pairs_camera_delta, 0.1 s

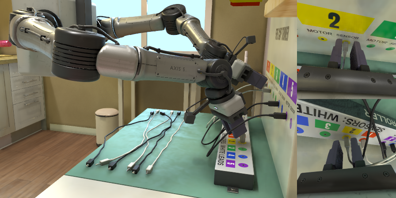R 235 81 752, 44 84 33, -29 -21 93, 20. L 356 -55 888, 85 50 -16, -30 21 -93, 20. Base. Camera 323, 1 -98 -22

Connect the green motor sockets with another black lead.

R: position x=-15 y=-46 z=-14 rotation rx=-0.5 ry=-0.6 rz=+0.4 grip=+10 | L: position x=-24 y=-28 z=+7 rotation rx=+0.0 ry=-2.4 rz=-0.6 grip=+10 | base forward=+0 left=+0 turn_left=+0.0
